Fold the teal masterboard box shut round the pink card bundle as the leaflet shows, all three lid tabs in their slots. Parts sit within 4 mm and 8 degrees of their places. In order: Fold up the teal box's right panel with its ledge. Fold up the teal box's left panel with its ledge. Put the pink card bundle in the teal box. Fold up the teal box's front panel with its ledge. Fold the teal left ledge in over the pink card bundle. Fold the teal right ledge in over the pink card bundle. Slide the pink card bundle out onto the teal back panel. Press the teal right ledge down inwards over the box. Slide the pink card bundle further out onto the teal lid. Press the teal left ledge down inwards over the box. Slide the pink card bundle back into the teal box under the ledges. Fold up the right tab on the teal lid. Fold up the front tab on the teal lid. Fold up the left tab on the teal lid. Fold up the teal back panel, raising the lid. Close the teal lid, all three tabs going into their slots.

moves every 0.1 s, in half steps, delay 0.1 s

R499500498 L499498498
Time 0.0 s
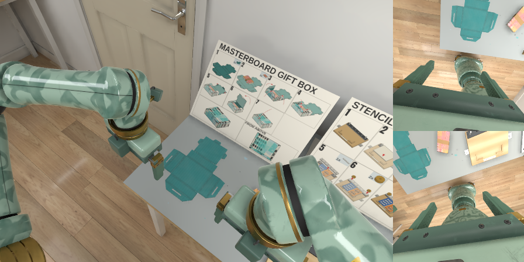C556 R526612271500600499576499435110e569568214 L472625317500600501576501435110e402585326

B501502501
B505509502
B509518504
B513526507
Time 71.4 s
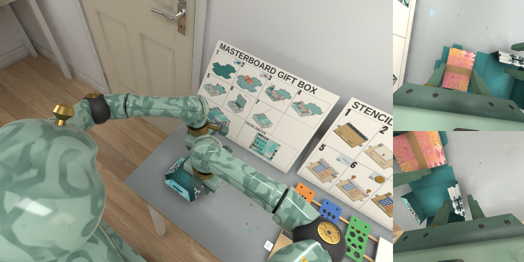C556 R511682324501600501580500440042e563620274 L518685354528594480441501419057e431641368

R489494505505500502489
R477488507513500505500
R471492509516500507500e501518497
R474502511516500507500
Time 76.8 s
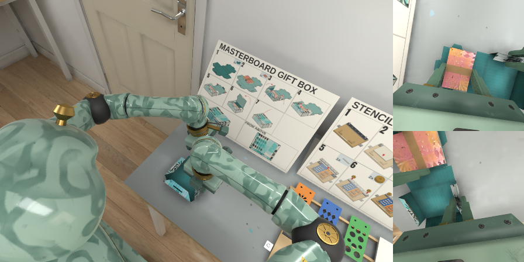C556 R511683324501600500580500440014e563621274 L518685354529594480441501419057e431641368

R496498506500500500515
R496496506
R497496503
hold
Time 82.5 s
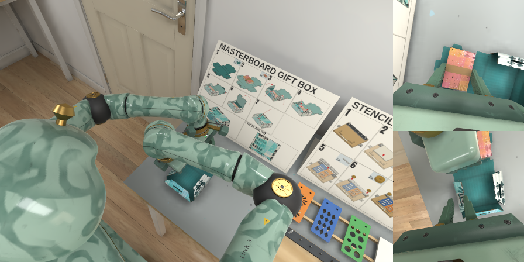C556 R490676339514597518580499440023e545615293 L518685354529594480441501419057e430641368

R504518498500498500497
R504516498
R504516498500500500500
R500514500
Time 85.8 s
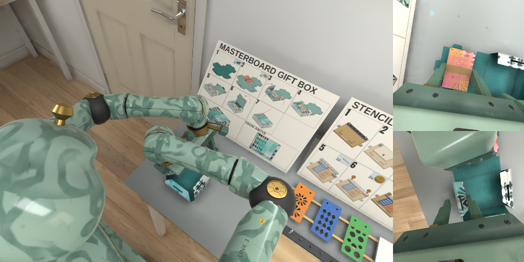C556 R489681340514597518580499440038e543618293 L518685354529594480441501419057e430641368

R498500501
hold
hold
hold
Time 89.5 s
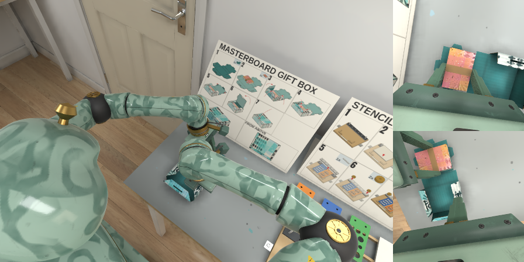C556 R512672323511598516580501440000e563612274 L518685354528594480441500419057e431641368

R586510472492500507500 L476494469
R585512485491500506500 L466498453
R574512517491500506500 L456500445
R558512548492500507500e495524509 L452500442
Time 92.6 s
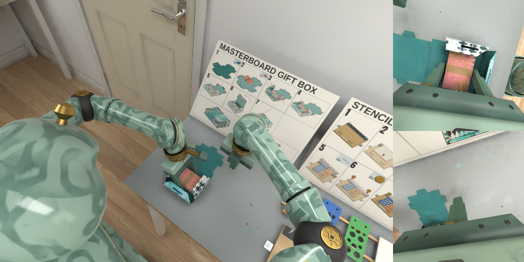C556 R538679342498600502580503440000e564621273 L501686332528594480441500419064e420642371

L501482502
L501472502
L503464507
L514460533
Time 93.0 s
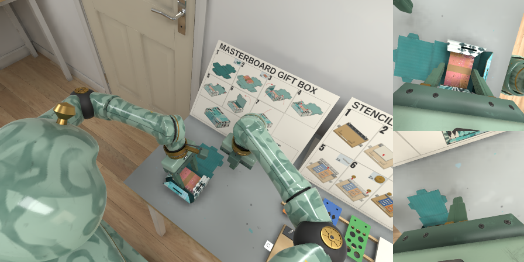C556 R538679342498600502580503440000e564621273 L502681332528594480441500419064e421640372

R496502502499500498500 L526464565497500497460e502486504
R487518510495500493500 L530478583491500489460e486512502
R479534517491500489500 L524498585485500478460e467534498
R484534513 L512528573482500473476
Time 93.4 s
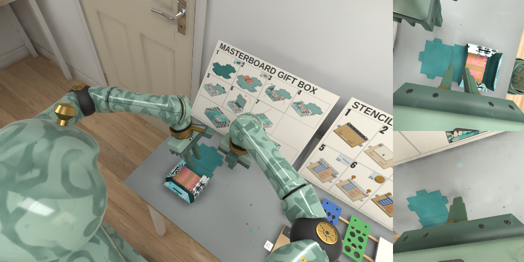C556 R536682344500600500580499440000e562622275 L507676346532592476441500419021e420638373

R493522503 L501550556482500473500
R499514498 L497546529489500483500
R499510498 L497530510
R500506500 L500520500
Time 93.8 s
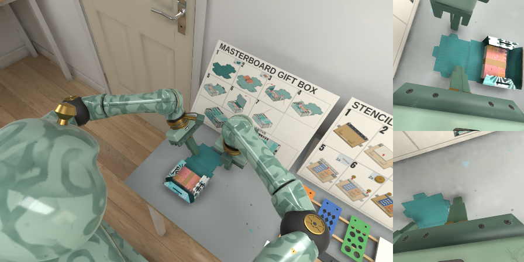C556 R535686345503600498580496440000e559624279 L508684356545583466440499420000e412648370

L499520498
L499514498
hold
hold
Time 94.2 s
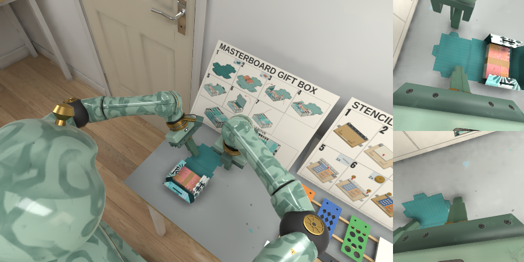C556 R535686345503600498580497440000e559625279 L508685356546583467441500420000e411650370

R492502501
R484500502 L499516498
R481500506
R488500507
R496500506 L499516498501500502500
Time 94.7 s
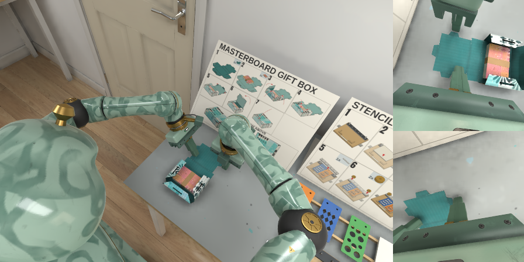C556 R532686346503600498580496440000e558624280 L508685356546582467441500420000e411650370

R497498503
hold
R497496503
R497494503503500501500
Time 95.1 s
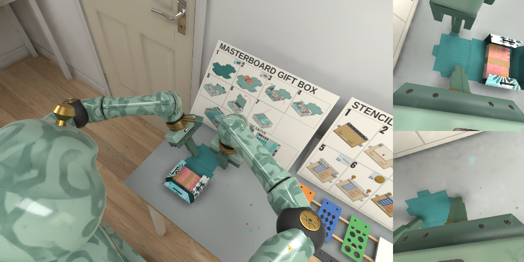C556 R532686346503600498580496440000e557624281 L508685356546582467441501419000e411650370

R497492503503500503500
R495492504504500505500
R494492507504500505500
R492494507504500505500
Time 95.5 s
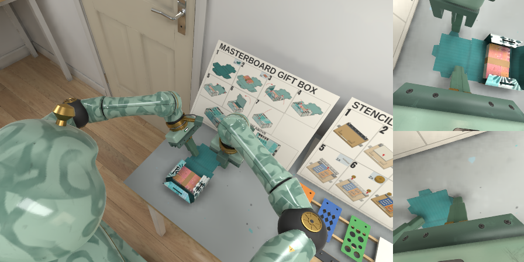C556 R531685346502600499580498440000e558624280 L508685356546582467441501419000e411650370

R490496508502500506500
R490500508502500506500
R492502507504500505500
R494506507505500507500
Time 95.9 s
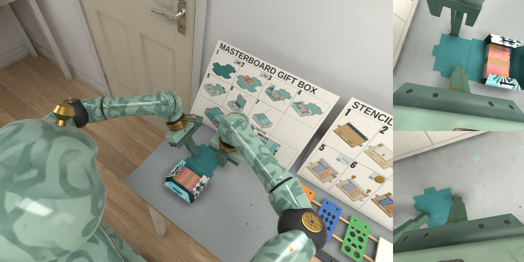C556 R530684347499600501580501440000e558624280 L508685356546582467441501419000e411650370

R495508504505500507500
R499510503
R501508502
R501506502
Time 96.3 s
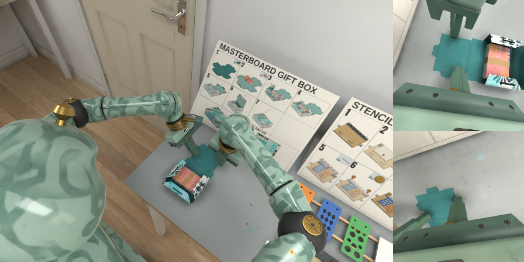C556 R529686348495600504580506440000e558626279 L508685356546582467441501419000e411650370

hold
R500502500
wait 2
R500500500
R502492499
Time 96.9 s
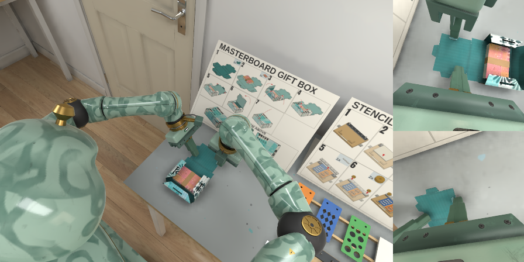C556 R529686348495600504580506440000e558627279 L508685356546582467441501419000e411650370

R504484498501500502500
R504476498503500503500
R504474500504496505500
R513482510503476503500
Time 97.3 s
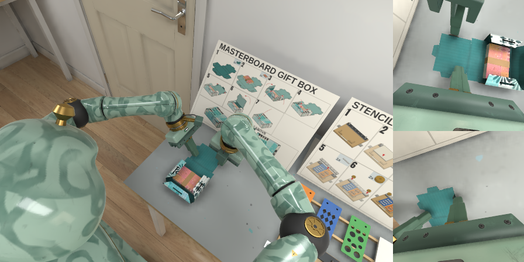C556 R529683348494600505580508440000e559625278 L508685356546582467441501419000e411650370

R521490520501452497500
R521496524500440494500
R519496527500440494500
R517498530500440494500
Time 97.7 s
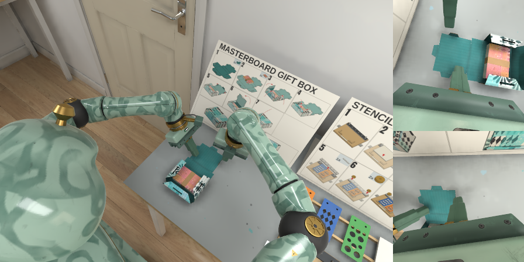C556 R532680351493600505594508466000e558625280 L508685356546582467441501420000e411650370

R511498532500438494500
R503500533500438494500
R494502533501440493500
R486504529501440493500
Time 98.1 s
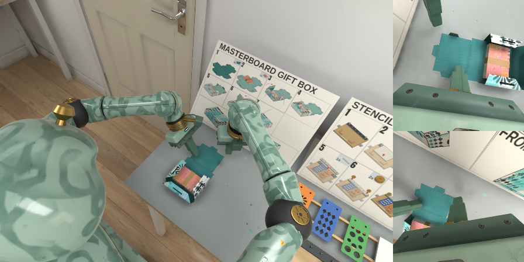C556 R535680358496600502599504510000e552627286 L508685356546582467441501420000e411650370

R482504529501438493500
R479506528501438493500
R480510525501440493500
R485516521500440494500
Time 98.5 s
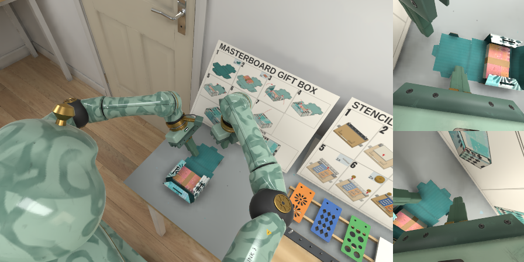C556 R531681364500600502585499552000e545628292 L508685356546582467441501420000e411650370

R488520518500444496500
R494522511501464497500
R497520503
R500516500
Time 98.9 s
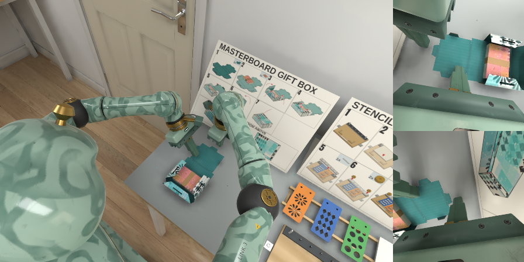C556 R528684367502600502560497580000e539631295 L508685356546582467441501420000e411650370

R501510502
R503506501
hold
hold
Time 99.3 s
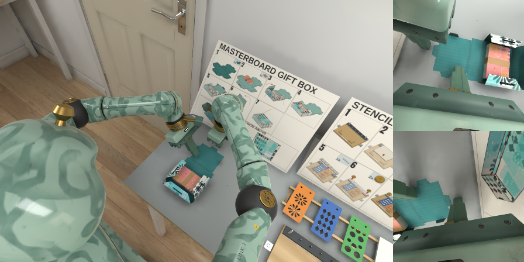C556 R528686367502600503560497580000e539632294 L508685356546582467441501419000e411650370

R497502497500498500500
R493500492 L499518498
R490500487500498500500
R491500489
hold
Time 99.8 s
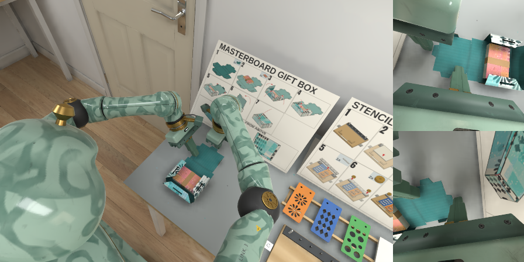C556 R527686366502600503559496581000e541633293 L508685356546582467441501420000e411650370

R495500498
R495498498
R495496498
R495496498
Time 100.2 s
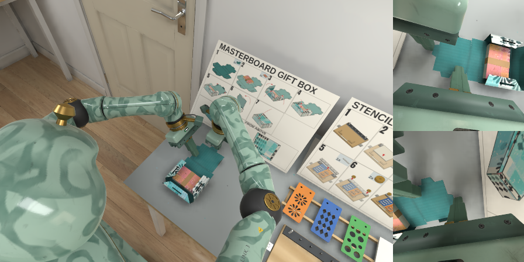C556 R527686365503600503559495581000e541632293 L508685356546582466441500420000e411650370

R495494498495500504500
R494494496
R493494494495500504500
R491496493495500504500
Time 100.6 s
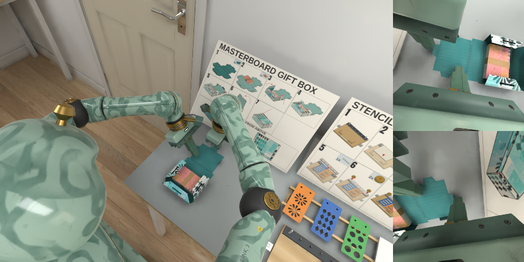C556 R527685365502600502559497581000e541632293 L508685356546582466441500420000e411650370

R490498491493500505500
R490502491
R493504494495500504500
R496506495493500505500
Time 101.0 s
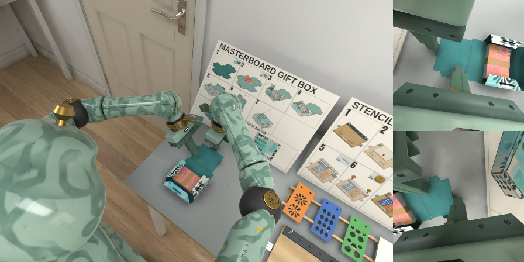C556 R525684363500600499559501581000e541631293 L508685356546582467441501420000e411650370

R496508495493500505500
R498510496495500504500
R499510498
hold
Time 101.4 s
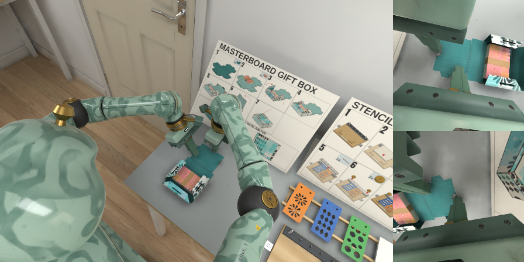C556 R524686362496600494558507581000e540632294 L508685356546582467441501420000e411650370

R501504502
hold
hold
hold
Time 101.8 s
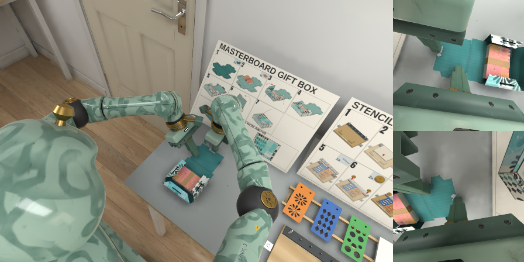C556 R524686362496600494559507581000e539632294 L508685356546582467441501420000e411650370

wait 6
R503492503 L500502500
R503482503 L500490500500496504500
R502476504496500502500 L499480503499476513500
R499474498496500506500 L496474506499454520500
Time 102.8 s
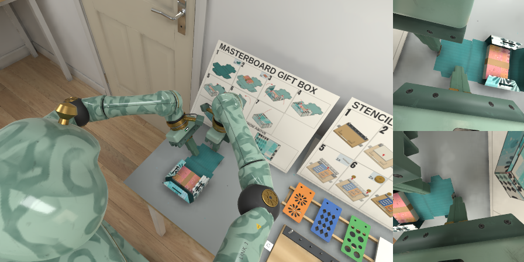C556 R525683363496600493559508581000e539630295 L508684356545584469446498416000e412648371

R495480487505500511500 L496476510499442524500
R492488475513500516500 L495482513498440527500
R491492467518502518500 L493486516496440528500
R490492465519502520500 L491488521496440528500
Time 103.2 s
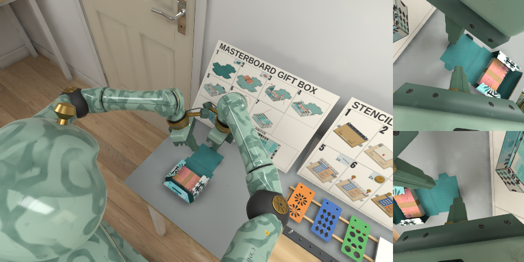C556 R523680360487599499558508581000e544631291 L507680359540591484482491402000e413641373

R488492466519500520500 L489494526498440527500
R489494468519500520500 L489500526498440527500
R491496467519502520500 L488506524497440525500
R492498464519502520500 L490508523497440525500
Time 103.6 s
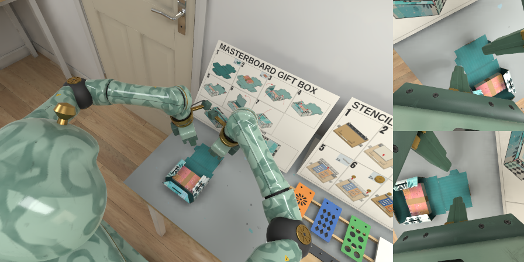C556 R521678353474596513558505581000e556637279 L505679364526597497527490404000e418633375

R495504465519500520500 L490512519496440528500
R498510468519500520500 L493518514496440528500
R501518476519502520500 L494522507498440527500
R500524483518502518500 L494522500499444524500
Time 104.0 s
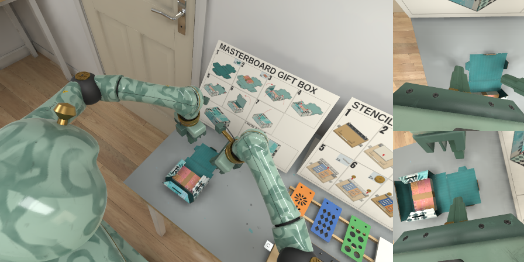C556 R521680346461588527558501581000e562646265 L503682368507600502567497426000e426626374

R498524490511500511500 L496518500500464515500
R498520494 L497518499
R497518499 L497514499
R499520498 L497512499
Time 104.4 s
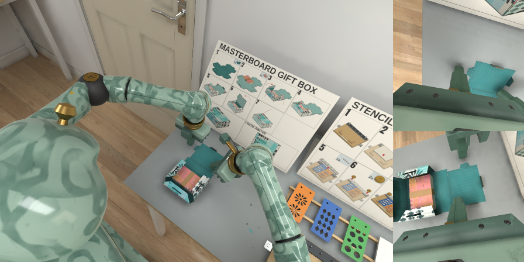C556 R520684344455583533559499581000e562652257 L502687368497600502581504442000e432624372

R499516498500500500500 L500506500
hold
hold
L508504493498502501500
